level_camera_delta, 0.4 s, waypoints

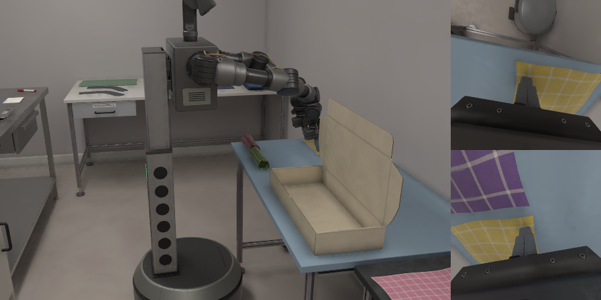R 459 752 2105, 21 97 14, -96 23 -16, 0. L 430 753 2290, 23 97 -2, 96 -22 15, 0. Base. Camera 776, 0 34 94, 100 1 0

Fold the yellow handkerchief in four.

R500508500500500500503 L500508500500500500503 B500500500
